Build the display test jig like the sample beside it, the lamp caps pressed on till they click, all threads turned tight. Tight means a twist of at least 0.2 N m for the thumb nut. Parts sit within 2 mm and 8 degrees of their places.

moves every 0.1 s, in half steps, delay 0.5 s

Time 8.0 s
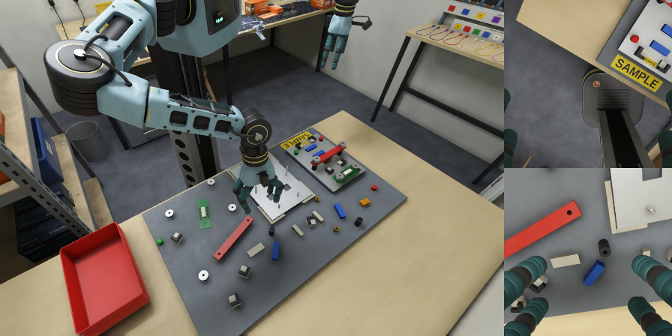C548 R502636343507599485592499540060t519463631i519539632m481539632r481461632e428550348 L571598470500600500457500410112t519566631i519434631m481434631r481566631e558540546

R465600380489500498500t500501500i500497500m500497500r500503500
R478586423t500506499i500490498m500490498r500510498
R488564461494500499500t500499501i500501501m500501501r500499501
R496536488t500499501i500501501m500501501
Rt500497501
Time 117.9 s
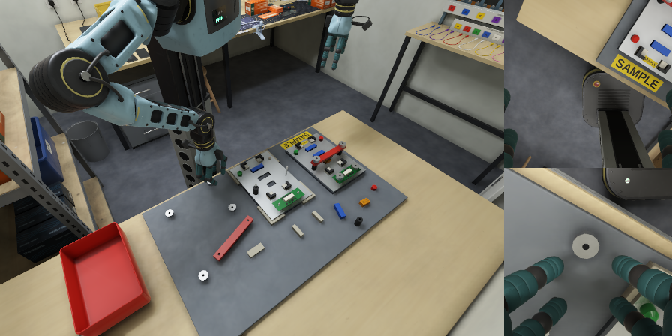C548 R466660387508600497543500590035t518474631i519526631m481525631r481475631e422554350 L571598470500600500457500410112t519566631i519434631m481434631r481566631e558539545

R500524498
R500534498
R500540498t500505500i500495500m500495500r500505500
R498536500
R498528502i500495500m500495500r500505500
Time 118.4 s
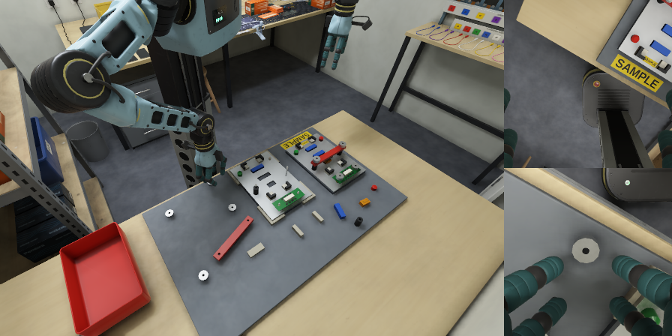C548 R466661388507600497543500590035t518474631i519526631m481525631r481475631e422554350 L571598470500600500457500410112t519566631i519434631m481434631r481566631e558539545

R498516502t500505500i500495500m500495500r500505500
Rt500505500i500495500m500495500r500505500
Ri500495500m500495500r500505500
Rt500499500i500499500m500495500r500505500
Rm500495500r500505500
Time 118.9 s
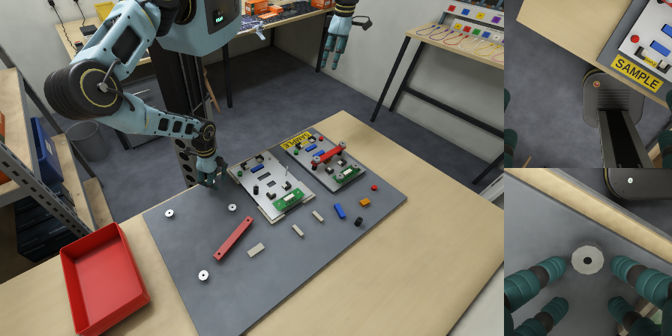C548 R466668387508600496543500590029t518478631i519523631m481523631r481477631e426558350 L571598470500600500457500410112t519566631i519434631m481434631r481566631e558539545

Rm500495500r500505500
Rm500495500r500505500
Rm500495500r500505500
Rm500495500r500505500
Rm500495500r500505500
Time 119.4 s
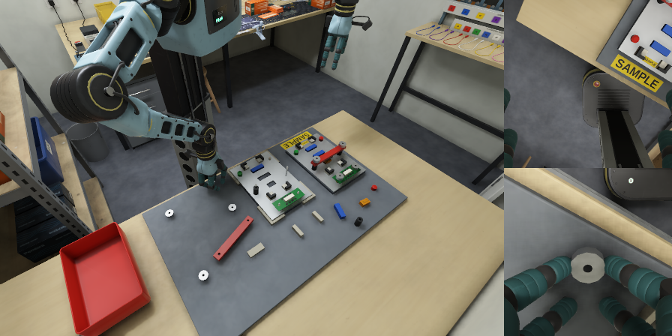C548 R466670387508600496543500590022t518481631i519519632m481516631r481484631e427559350 L571598470500600500457500410112t519566631i519434631m481434631r481566631e558539545

Rm500495500r500505500
Rt500506498i500490496m500492496r500507496
Rt500512496i500481493m500485491r500515491
Rt500516493i500474488m500478486r500522486
Ri500476489
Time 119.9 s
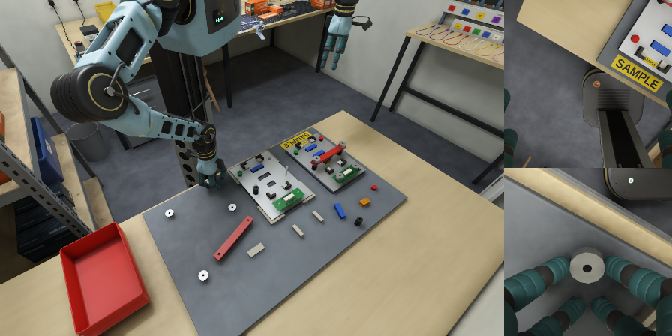C548 R466670387508600496543500590023t518480631i519519632m481509631r481491631e427559350 L571598470500600500457500410112t519566631i519434631m481434631r481566631e558539545

Rt500515494
R500490500r500520488
R500474500
R518446497500490500500
R548416494500472500500
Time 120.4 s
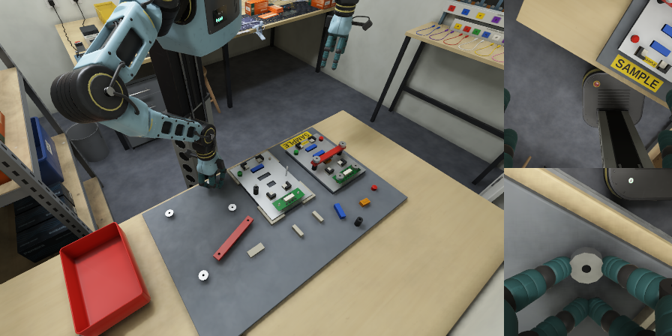C548 R466670387508600496543500590019t518482630i519516631m481505630r481494630e427559350 L571598470500600500457500410112t519566631i519434631m481434631r481566631e558539545

R587408488500446500500
R627426484500422500500e546490485
R655452480500404500500e594504479
R668474475500396500500
R670488475500394500500
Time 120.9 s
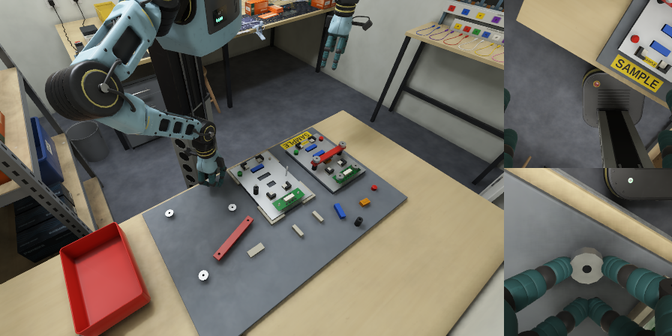C548 R467666387508600496542500591018t518482630i519516631m481505630r481495630e425557350 L571598470500600500457500410112t519566631i519434631m481434631r481566631e558539545

R668494475500394498500
R664494476500394498500
R662494474500394498500
R646504475500402498500
R620520479500420498500
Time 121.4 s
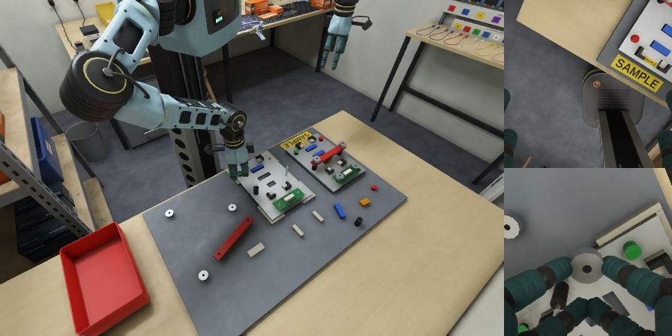C548 R493653383508600501489500599018t518482630i519516631m481505630r481495630e436555347 L571598470500600500457500410112t519566631i519434631m481434631r481566631e558539545

R581532485499444496500e581522536
R543532493499468496500e546518525
R514524496
R500514498
hold
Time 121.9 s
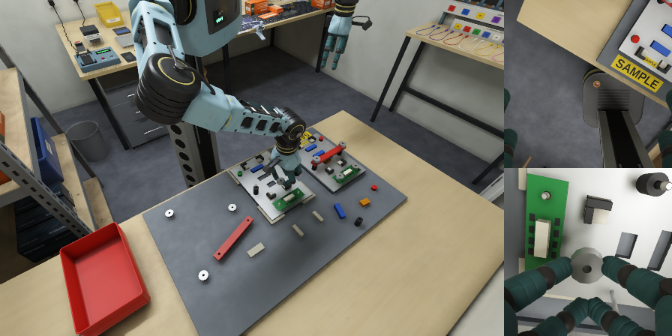C548 R527653378504600507424499565018t518482630i519516631m481505630r481495630e464557351 L571598470500600500457500410112t519566631i519434631m481434631r481566631e558539546

hold
hold
hold
R498502502500500502500
R496504503
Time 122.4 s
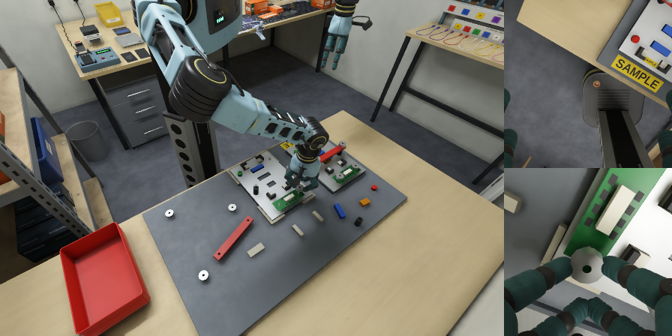C548 R538658377504600508410500543018t518482630i519516631m481505630r481495630e474561355 L571598470500600500457500410112t519566631i519434631m481434631r481566631e558539546

R496506501502500502500
R496508501
R498510500
R498510500
hold
R498504500
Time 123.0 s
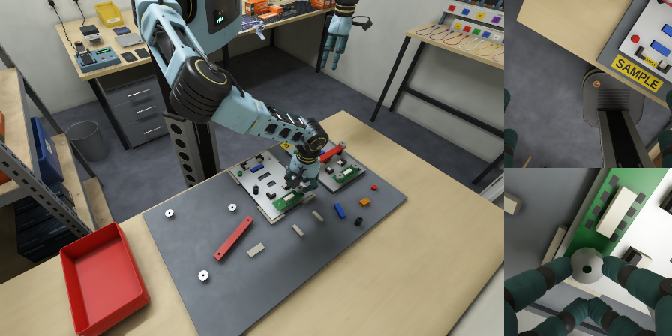C548 R538659377503600508410500543018t518482630i519516631m481505630r481495630e474561356 L571598470500600500457500410112t519566631i519434631m481434631r481566631e558539546

hold
hold
hold
R504500497500540500500t500513496i500477490m500481489r500519489
R509500493500582500500t500511497i500480492m500483491r500517491
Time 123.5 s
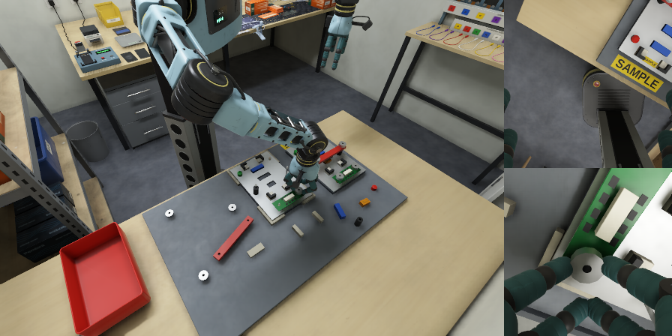C548 R538661377503600509410499543018t518482630i519517631m481505630r481495630e475563356 L571598470500600500457500410112t519566631i519434631m481434631r481566631e558539546

R511500490500614500500t500510497i500482492m500485492r500515492e498502500
R510500486500624500500t500509497i500483493m500486493r500514493e504500501
R506502485500628500500i500484494m500487494r500513494
R503500483500628500500t500508498i500485494m500488494r500512494
R499500482500628500500
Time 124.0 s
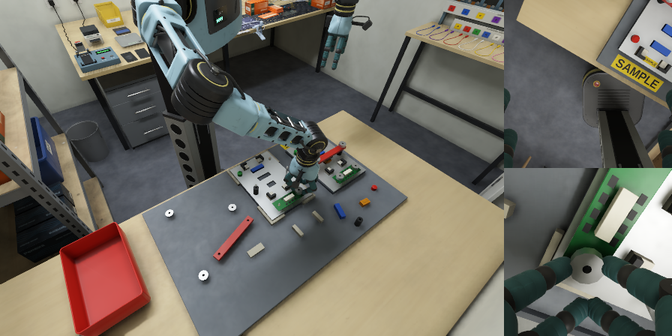C548 R538661377503600509412499548018t518482630i519516631m481505630r481495630e475563357 L571598470500600500457500410112t519566631i519434631m481434631r481566631e558539546

R498500484498620500500t500506499i500489496m500491496r500509496
R496498488498586500500t500502499i500496499m500497499r500503499
R499496492498548500500t500499500i500501500m500501500r500499500
R499494496498518500500t500497500i500503500m500503500r500497500
R500492500t500495500i500505500m500505500r500495500
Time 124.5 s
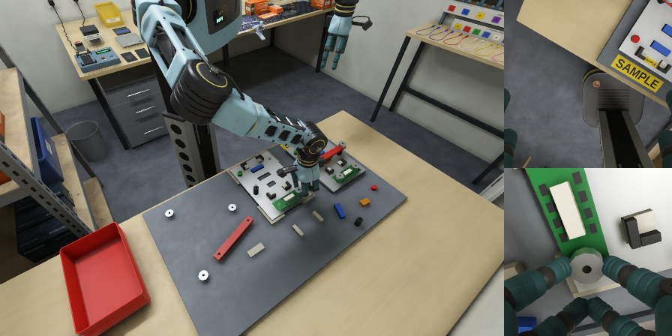C548 R540661374508600503479499598019t518482630i519517631m481505630r481494630e474563356 L571598470500600500457500410112t519566631i519434631m481434631r481566631e558539546

R498486500t500493500i500506500m500514500r500486500
R498480502500492500500t500497500m500514500
R499478508500458500500t500501500i500501500r500489500e501484496
R500482514500416500500t501506500i500495500m500498500r500503500e506484497
R499488518500386500500t501511500i500495500m500496500r500504500e506488499
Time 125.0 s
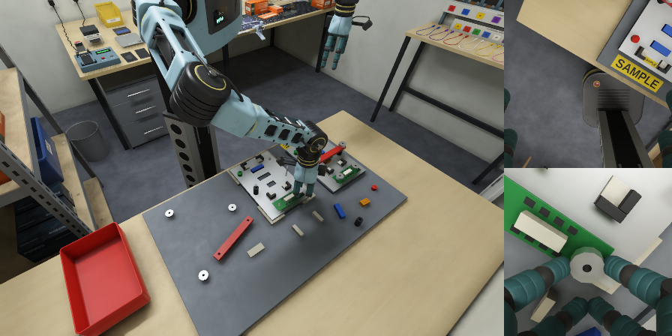C548 R540661371508600497535500594023t518480631i519519631m481507631r481492631e474564356 L571598470500600500457500410112t519566631i519434631m481434631r481566631e558539546

R497494519500372500500t500504500i500495500e506494501
R493496519500370500500t500504500i500495500m500496500r500503500e504496501
R489498518500368500500t500503500i500495500e504498501
R486498516500368500500t500502499i500497499m500497499r500502499e504498501
R482500515500366502500t500505498i500492497m500492497r500508497e507500503
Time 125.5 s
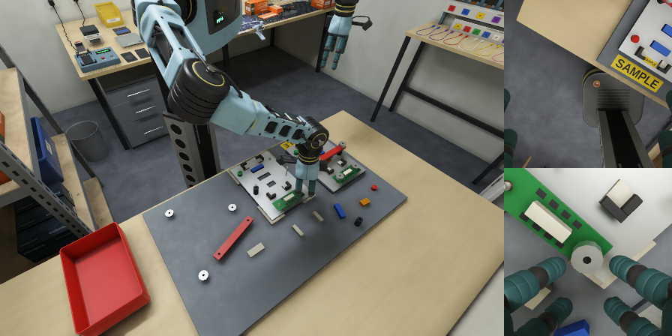C548 R541657372508600498516500599030t518477631i519523631m481520631r481480631e473561355 L571598470500600500457500410112t519566631i519434631m481434631r481566631e558539546

R481502511500366502500t500501500i500498500m500498500r500502500e507504505
R481506507502382500500t500503499i500494498m500495498r500505498e509504505
R492512503502460500500t500505498i500491497m500492497r500507497
R504514499500548500500t500499500i500500501m500501500r500500501
R513510494500612500500t500501500i500497499m500498499r500503499
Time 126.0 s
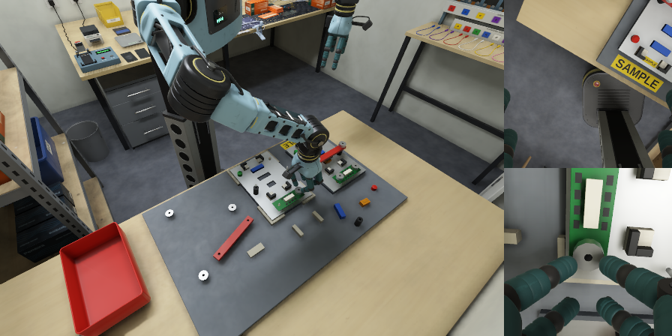C548 R539657376506600506430500571015t519485631i519516631m481514631r481485631e474560355 L571598470500600500457500410112t519566631i519434631m481434631r481566631e558539546

R515506490500640500500t500496503i500507503m500507503r500494503e503508504
R512506486500650500500t500496503i500509503e500506502
R509506482500654500500t500495503i500510503e500504502
R505506481500654498500t500497502i500511504e500506502
R501506480500654498500i500512505e500508502
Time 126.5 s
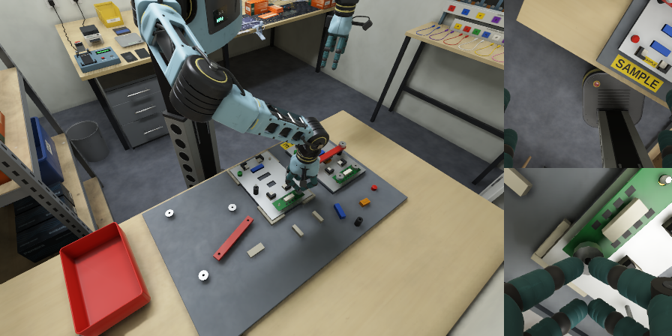C548 R537658377501600509402499519003t519489629i519508628m481507628r481492628e475561356 L571598470500600500457500410112t519566631i519434631m481434631r481566631e558539546

R495506479500654498500t500497501i500513505e500510502
R491506479500654498500t500496501i500514505e498512502
R485508482500654498500i500515505e498512502
R484508486500654498500i500516505
R482506489498654498500t500501500i500517506
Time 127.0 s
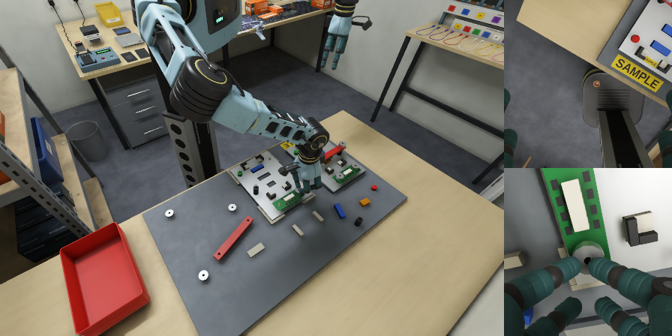C548 R541658374507600502473500596005t518487631i519508628m481513631r481487631e474561356 L571598470500600500457500410112t519566631i519434631m481434631r481566631e558539546

R479506493498656500500i500519506
R477506498498656500500t500502499i500520506e499514504
R478508501498654500500i500521506e499512504
R481508505498654500500i500521506e499510504
R481508509496654501500i500522506
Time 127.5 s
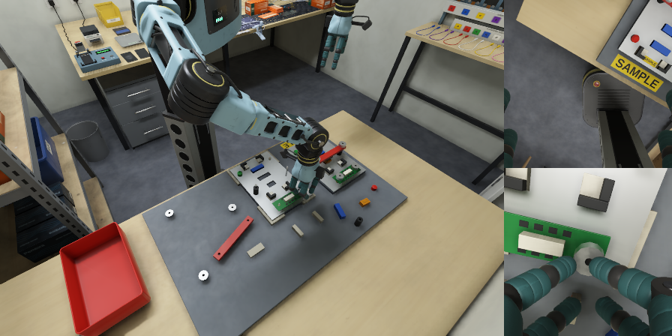C548 R539658369505600494574500568009t518484632i519509629m481514631r481487631e473563356 L571598470500600500457500410112t519566631i519434631m481434631r481566631e558539546

R484508513496656501500i500523506
R486508516498656500500i500524506
R490508516498656500500i500525506e497516505
R494510515498646502500i500525506e501514506
R495510509498606502500i500525505
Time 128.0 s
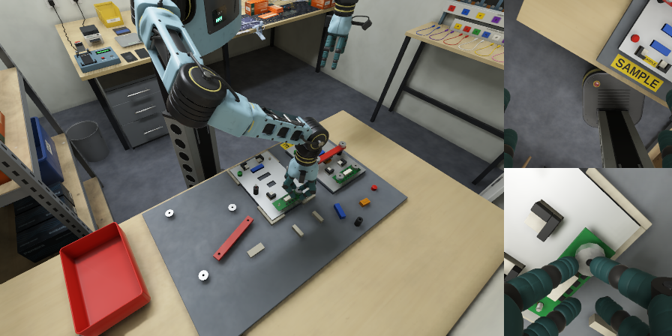C548 R534658369497600493594501465008t518486631i519509629m481514631r481487631e472565356 L570598470500600500457500410112t519566631i519434631m481434631r481566631e558539545

R496510503i500526505
R495510497500524502500
Ri500526505
hold
hold
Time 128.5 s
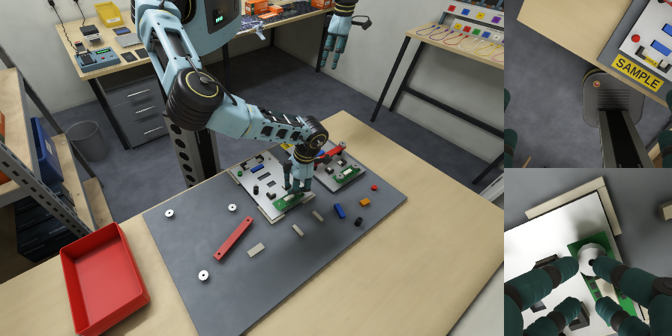C548 R532658373492600499512500401010t518486631i519511630m481514631r481487631e471567356 L571598471500600500457500410112t519566631i519434631m481434631r481566631e558539545

hold
Ri500526504
R494506489500476502500t500498500i500528504m500502500r500498500
R495496481500430502500i500529504
R496492476500386502500t500499500i500522503r500498500
